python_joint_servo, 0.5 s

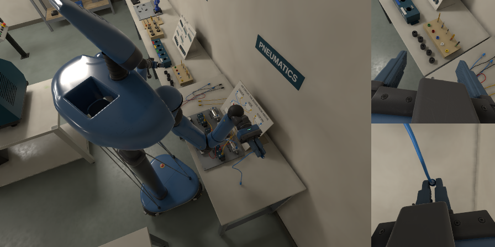R joints 46 20 139 -74 -89 -159, 183 -627 1335, -50 -86 -9, 86 -51 0, 12. L joints 20 5 140 0 -95 0, 504 371 1137, 72 26 -64, 34 -94 0, 94. Torso joints 736. Base. Camera -265 -687 2134, 39 43 -82, 63 -77 -10
right.servo_j([0.795, 0.349, 2.425, -1.294, -1.557, -2.784])
right.gripper.move(0.012)
left.servo_j([0.351, 0.086, 2.447, 0.000, -1.658, 0.000])
left.gripper.move(0.094)
torso.move(0.736)
base.move(0.000, 0.000, 0.000)

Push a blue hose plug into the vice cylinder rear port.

right.servo_j([0.797, 0.339, 2.423, -1.292, -1.555, -2.773])
right.gripper.move(0.000)
left.servo_j([0.351, 0.086, 2.447, 0.000, -1.657, -0.001])
